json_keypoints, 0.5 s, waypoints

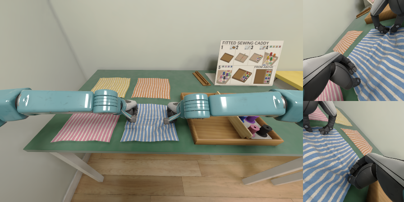R 540 -98 793, 0 1 -100, 99 15 0, 7, tips 16 39 122, 21 59 124, 5 62 124. L 552 95 795, 0 0 -100, -96 27 0, 20, tips 15 -30 124, 21 -65 125, 4 -65 125. Base. Head 0 42. Camera 230 0 1198, 74 0 -67, 0 -100 0
{"right": {"points": [539.8, -98.8, 913.3, 527.0, -100.0, 793.3, 553.5, -95.9, 793.4], "thumb": [15.7, 38.7, 121.9], "index": [20.9, 59.3, 123.7], "middle": [4.7, 61.8, 123.8]}, "left": {"points": [551.4, 95.3, 914.6, 532.4, 100.7, 794.5, 571.2, 89.9, 794.6], "thumb": [15.2, -29.7, 123.9], "index": [21.0, -64.6, 125.0], "middle": [4.4, -65.3, 125.1]}, "base": [0.0, 0.0, 0.000], "head": [0.000, 0.732]}

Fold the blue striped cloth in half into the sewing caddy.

{"right": {"points": [539.9, -98.7, 912.3, 525.7, -100.2, 792.3, 554.7, -95.8, 792.4], "thumb": [15.3, 36.6, 122.3], "index": [20.9, 60.3, 124.7], "middle": [3.7, 60.7, 124.9]}, "left": {"points": [551.9, 95.0, 913.2, 527.5, 101.9, 793.2, 576.8, 88.3, 793.3], "thumb": [15.2, -23.7, 124.9], "index": [21.0, -71.0, 125.8], "middle": [3.7, -69.9, 126.8]}, "base": [0.1, -0.1, 0.000]}
